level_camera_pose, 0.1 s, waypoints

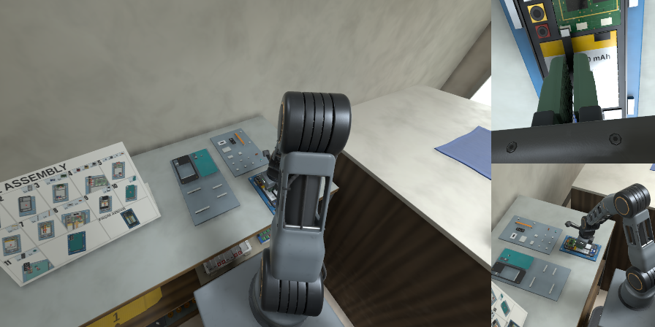R 99 653 484, -10 98 18, 88 0 47, 6. Base. Head -29 47. Camera 691, 0 73 68, 100 0 0
R525663371490598518588500547006 B500500500 E500500

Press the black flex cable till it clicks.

R524665371490598518588501547007 E502500
